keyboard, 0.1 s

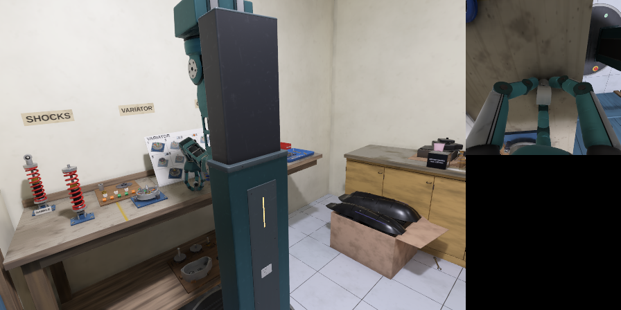R -221 435 1098, 0 100 0, -1 0 -100, 22, tips 0 -19 152, 17 10 152, -16 10 153. Base. Camera 1233, -2 25 97, 100 8 0

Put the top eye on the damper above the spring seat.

> x6 index -1 -1 0
